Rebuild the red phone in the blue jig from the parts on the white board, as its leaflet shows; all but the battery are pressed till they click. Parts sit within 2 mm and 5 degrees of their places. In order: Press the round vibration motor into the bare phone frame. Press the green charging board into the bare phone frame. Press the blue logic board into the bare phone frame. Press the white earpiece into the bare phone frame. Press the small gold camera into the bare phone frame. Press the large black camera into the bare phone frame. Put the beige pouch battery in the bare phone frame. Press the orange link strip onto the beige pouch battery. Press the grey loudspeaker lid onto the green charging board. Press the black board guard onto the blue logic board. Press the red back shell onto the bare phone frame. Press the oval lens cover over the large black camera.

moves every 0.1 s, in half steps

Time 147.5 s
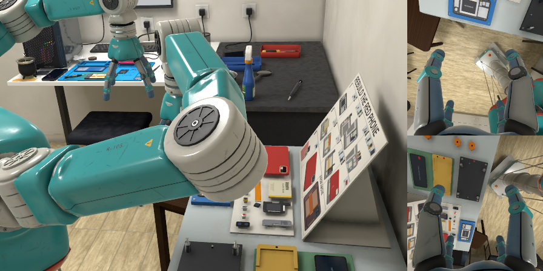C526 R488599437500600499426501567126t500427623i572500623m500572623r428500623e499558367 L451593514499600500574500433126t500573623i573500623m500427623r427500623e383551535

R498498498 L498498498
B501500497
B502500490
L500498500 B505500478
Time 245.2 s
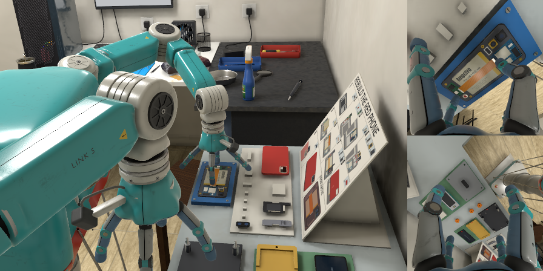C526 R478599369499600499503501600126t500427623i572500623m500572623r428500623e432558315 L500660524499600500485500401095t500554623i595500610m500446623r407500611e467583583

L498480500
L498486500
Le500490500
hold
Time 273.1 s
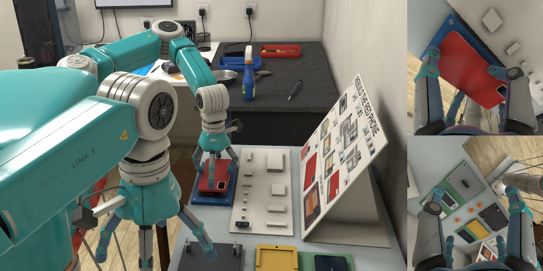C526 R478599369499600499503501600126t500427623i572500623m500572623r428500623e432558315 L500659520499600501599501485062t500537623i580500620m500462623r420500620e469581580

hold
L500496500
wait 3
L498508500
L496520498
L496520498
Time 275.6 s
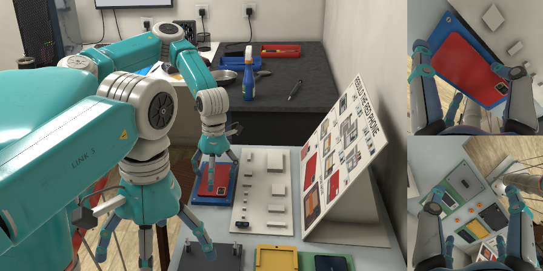C526 R478599369499600499503501600126t500427623i572500623m500572623r428500623e432558315 L500660520499600500599501485075t500545623i593500611m500456623r407500611e469582580

L500478500
L500486502i501500499
hold
L498498500
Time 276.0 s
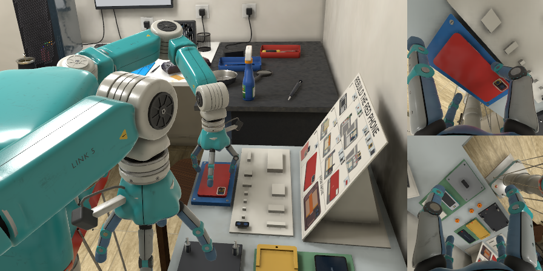C526 R478599369499600499503501600126t500427623i572500623m500572623r428500623e432558315 L500658520499600500599501485076t500545623i596500609m500455623r404500609e469581581

hold
hold
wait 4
L501492492500514500500t500492500m500508500
L505486482500528500500t500488500m500512500
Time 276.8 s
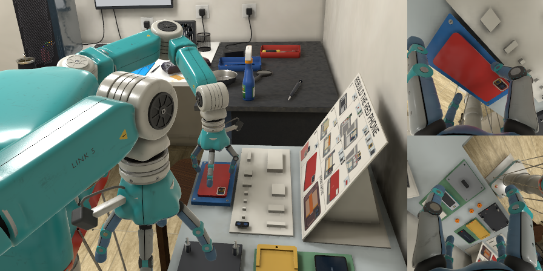C526 R478599369499600499503501600126t500427623i572500623m500572623r428500623e432558315 L500657519499600500598501481074t500544623i596500608m500456623r404500609e469581580

L510484467500538500500t500488500m500512500
L513486455500542500500t500488500m500512500
L516488443500546500500t500488500m500512500e541496455
L518492437500550498500t500488500m500512500
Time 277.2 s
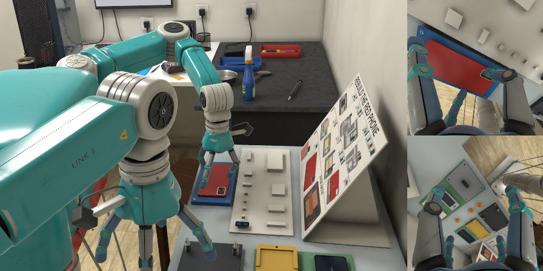C526 R478599369499600499503501600126t500427623i572500623m500572623r428500623e432558315 L502655512499600500590501456048t500530623i596500608m500469623r404500609e476581573

L518494433500552498500t500488500m500512500
L518494435500554500500t500495500m500511500
L520496435500556500500t500495500m500505500
L520498433500556500500t500498499m500502499
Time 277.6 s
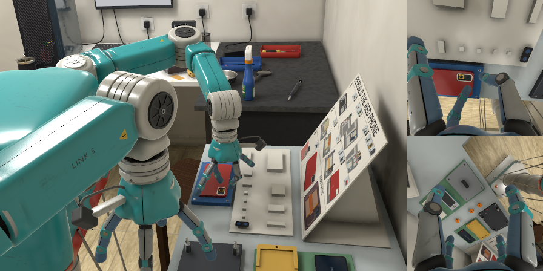C526 R478599369499600499503501600126t500427623i572500623m500572623r428500623e432558315 L507654496499600501562501421022t500518623i596500608m500482623r404500609e484582561

L520498433500554500500t500492497i498500502m500508496r502500501
L520498433498554498500t500499500i499500500m500501500r500500499
L520502435498552498500t500495498i498500501m500508497r501500501
L518504437500552500500t500492496i497500503m500513494r502500502
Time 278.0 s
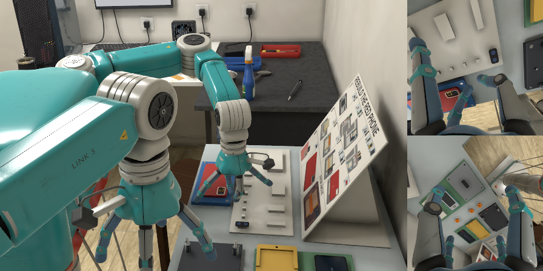C526 R478599369499600499503501600126t500427623i572500623m500572623r428500623e432558315 L512655482499600500526500404014t500514622i594500611m500486622r405500609e490584548

L516506443500548500500t500502501i503500497m500498501r499500500
L515508451500544498500i503500497r499500499
L510512467500540498500i504500497
L505514480500534500500m500496502
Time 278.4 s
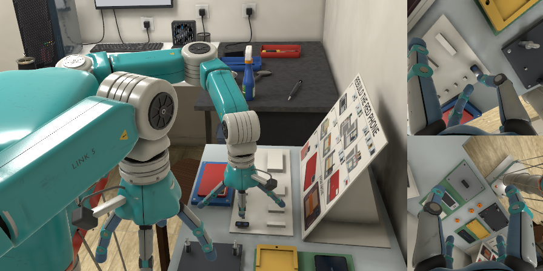C526 R478599369499600499503501600126t500427623i572500623m500572623r428500623e432558315 L515657471499600501493501400015t500515623i595500609m500486622r405500610e493587537

L501510492498520500500r498500498
hold
hold
hold
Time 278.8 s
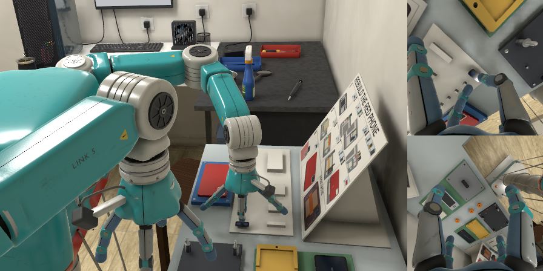C526 R478599369499600499503501600126t500427623i572500623m500572623r428500623e432558315 L515659470499600500484500401018t500515623i596500608m500485623r406500610e494588536

L496506500r497500497
L496516500500498500500
L496520500
L498518500
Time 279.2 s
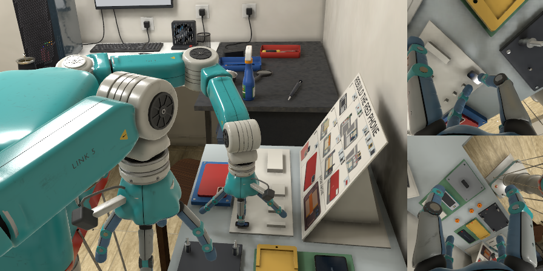C526 R478599369499600499503501600126t500427623i572500623m500572623r428500623e432558315 L515662470499600500485500401018t500515623i596500608m500485623r406500610e494590536

L498514500
L498508500
hold
hold
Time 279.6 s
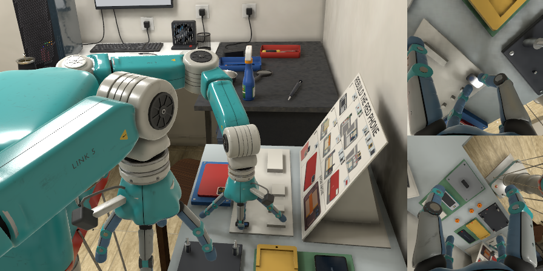C526 R478599369499600499503501600126t500427623i572500623m500572623r428500623e432558315 L515664470499600500485500401018t500515623i596500608m500485623r406500610e494591536

hold
Lt500495500m500505500r498500498
hold
Lt500495500m500505500
Lt500498500m500501500
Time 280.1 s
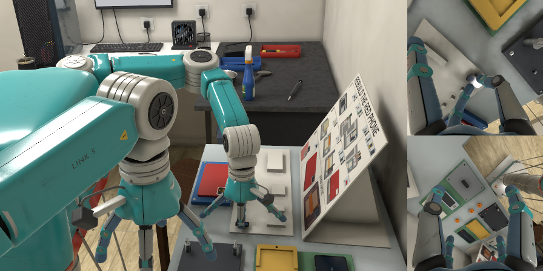C526 R478599369499600499503501600126t500427623i572500623m500572623r428500623e432558315 L514664470499600500485500401011t500512624i596500608m500488624r406500611e493591536

Lt500496498i498500502m500506497r499500499
Lt500496497i495500504m500507496r501500501
Lt500494497m500508496r503500502
Li495500504r503500502
Lt500497499i495500504r503500502
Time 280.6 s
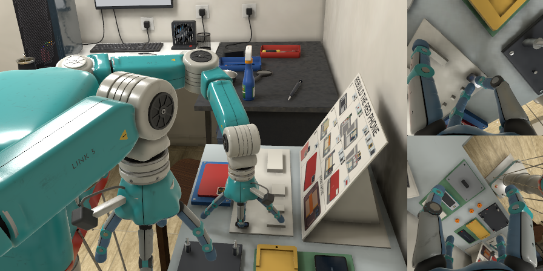C526 R478599369499600499503501600126t500427623i572500623m500572623r428500623e432558315 L515664470499600500485500401005t500509622i592500612m500491622r409500613e493591536

Li495500504r505500503
Li495500504r506500504
Li497500502
L498498500
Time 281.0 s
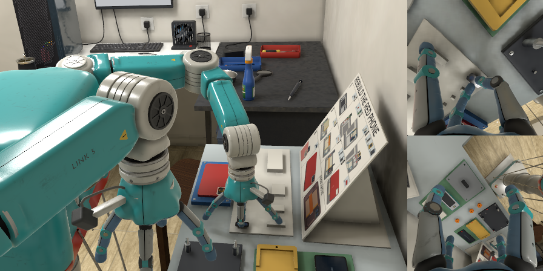C526 R478599369499600499503501600126t500427623i572500623m500572623r428500623e432558315 L515664470499600500485500401005t500509622i587500616m500491622r415500617e493591536

L498494500i501500499r503500502
L498492500i499500500r502500501
L500486500
L500482500i497500501
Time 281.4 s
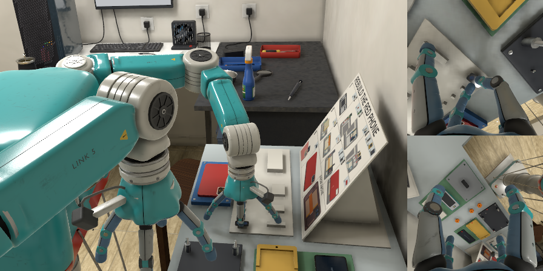C526 R478599369499600499503501600126t500427623i572500623m500572623r428500623e432558315 L514663470499600500485500401005t500509622i585500617m500491622r417500618e493591536

L498476502500510498500
L496474506500528498500
L493472517500544500500
L488472533500554500500
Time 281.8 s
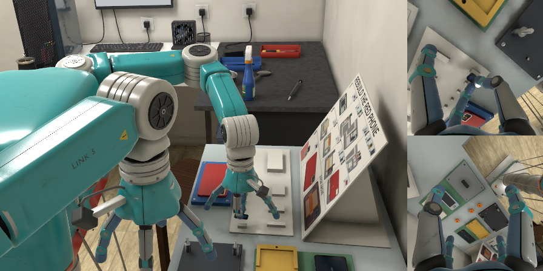C526 R478599368499600499503501600126t500427623i572500623m500572623r428500623e432558315 L514658472499600500467500406005t500509622i583500617m500491622r418500618e493588539

L483476547500562500500
L478482560502566500500e482478557
L476490566502568500500
L476494568500570500500
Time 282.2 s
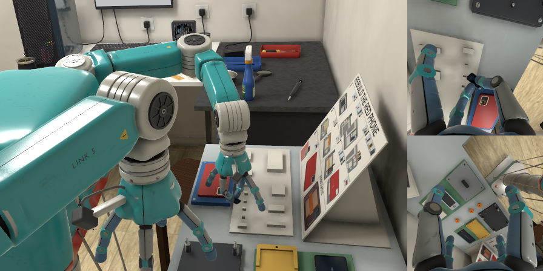C526 R478599369499600499503501600126t500427623i572500623m500572623r428500623e432558315 L510654484500600501427500431005t500509622i583500617m500491622r418500618e490584550

L476498568500572502500
L476500566500572500500
L478504562500568500500
L480510555500564500500
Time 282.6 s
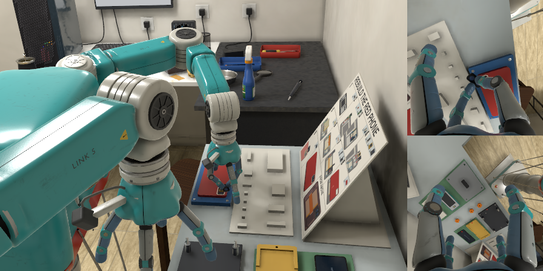C526 R478599369499600499503501600126t500427623i572500623m500572623r428500623e432558315 L506655498500600500403500477005t500509622i583500617m500491622r418500618e483583563

L485514541500558502500
L492516525502552502500
L497514512502538500500
hold
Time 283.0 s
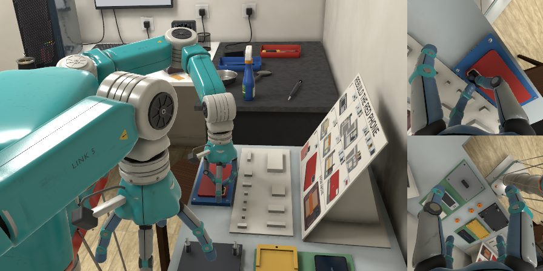C526 R479599369499600499503501600126t500427623i572500623m500572623r428500623e432558315 L504659504499600501401499514005t500509622i583500617m500491622r418500618e480584568

L498500502500504500500
hold
hold
L498506500
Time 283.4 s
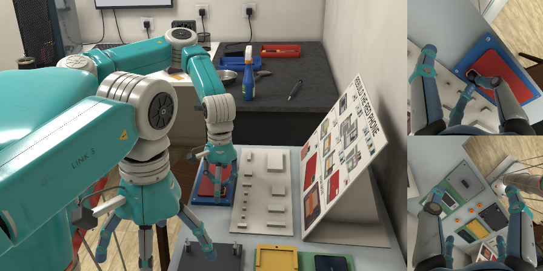C526 R478599369499600499503501600126t500427623i572500623m500572623r428500623e432558315 L504659504499600501401499516005t500509622i583500617m500491622r418500618e480584568

L500514502
L500514502e502504498
L500510500e502502498
L500506498498500498500e500504500
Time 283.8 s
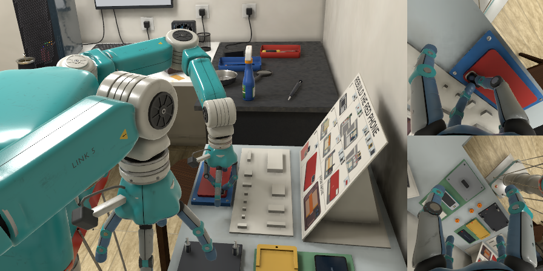C526 R479599369499600499503501600126t500427623i572500623m500572623r428500623e432558315 L504662505499600501401499516005t500509622i583500617m500491622r418500618e480585568

L498508500e500504500
L498512500e500508500
L498516500
hold
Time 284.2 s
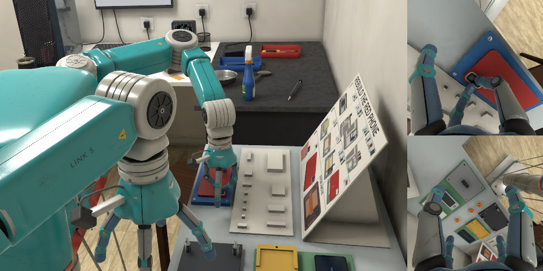C526 R478599369500600499503501600126t500427623i572500623m500572623r428500623e432557315 L504663505500600500401500516005t500509622i583500617m500491622r418500618e480586568

hold
hold
hold
L498508500i500500501m500505498
L498500500t500499500i503500499m500502499r496500498
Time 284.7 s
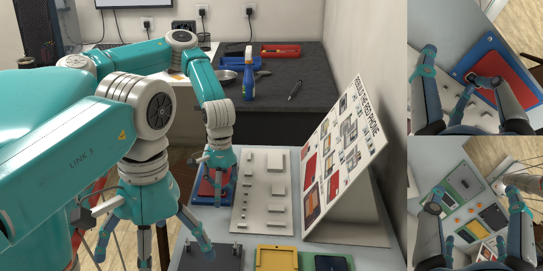C526 R478599369499600499503501600126t500427623i572500623m500572623r428500623e432558315 L504663505500600500401500516005t500509622i583500617m500491622r418500618e480586568

L500494500t500504501i509500495m500497501r491500494
L500490500t500507501i511500492m500494501r487500491
L498482500t500507501
L498476500i506500495
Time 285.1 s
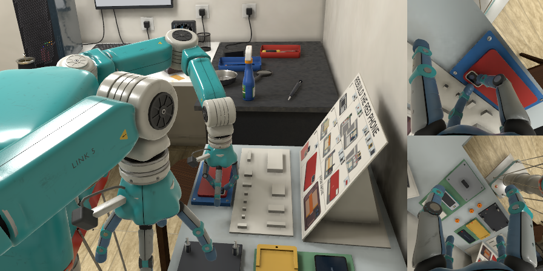C526 R478599369499600499503501600126t500427623i572500623m500572623r428500623e432558315 L504661505499600500401499516014t500514623i593500611m500487623r406500611e480585569

L498474500
L498478500r499500499
L498486500
hold
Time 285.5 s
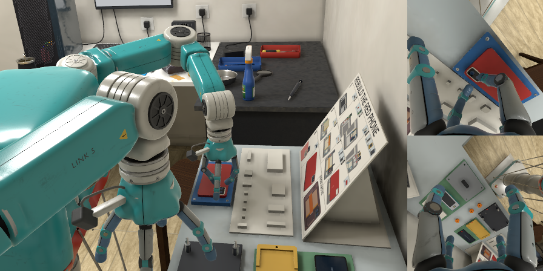C526 R478599369499600499503501600126t500427623i572500623m500572623r428500623e432558315 L504657505499600500401499516018t500516623i596500609m500485623r404500609e479583569

Lr499500499
hold
L500494500t500504500m500495500
L498474502t500512500m500487500
L498450504t500520500m500479500
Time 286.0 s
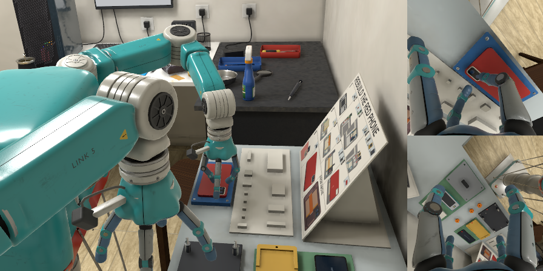C526 R479599369499600499503501600126t500427623i572500623m500572623r428500623e432558315 L504655505499600500401499515026t500520623i596500609m500481623r405500610e479582569

L499424514t500522500m500477500
L500406528t500515500
L499404548
L498416566
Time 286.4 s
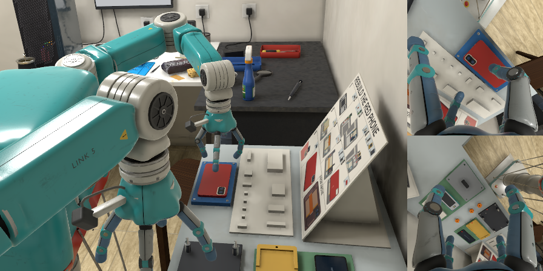C526 R478599368499600499503501600126t500427623i572500623m500572623r428500623e432558315 L504637511500600500401500515068t500541623i596500609m500460623r405500610e473573575

L500434582e437462546
L502450590
L501468578
L500482558502500500500
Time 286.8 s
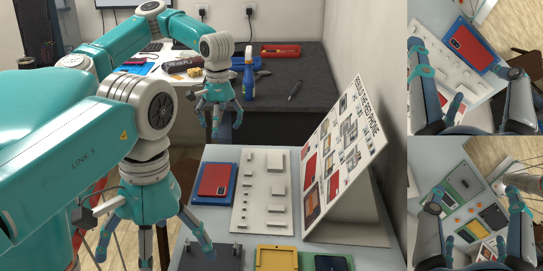C526 R478599369499600499503501600126t500427623i572500623m500572623r428500623e432558315 L504627528499600499401499516070t500541623i596500609m500458623r405500610e460567584

L500492532
hold
hold
hold
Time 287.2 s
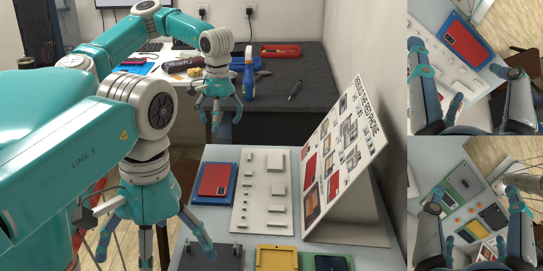C526 R478599369499600499503501600126t500427623i572500623m500572623r428500623e432558315 L505626532499600500401499516070t500541623i596500609m500458623r405500610e458567586

hold
hold
hold
hold
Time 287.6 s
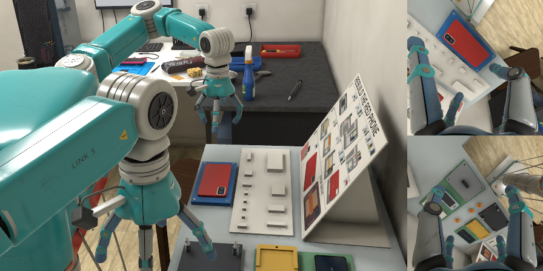C526 R478599369499600499503501600126t500427623i572500623m500572623r428500623e432558315 L505626532499600500401499515070t500541623i596500609m500458623r405500610e458567586

hold
hold
hold
hold
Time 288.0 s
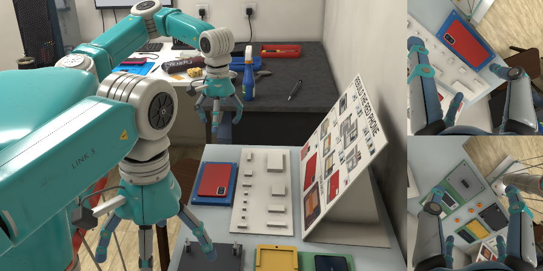C526 R478599369499600499503501600126t500427623i572500623m500572623r428500623e432558315 L505626532499600500401499515070t500541623i596500609m500458623r405500610e458567586

done
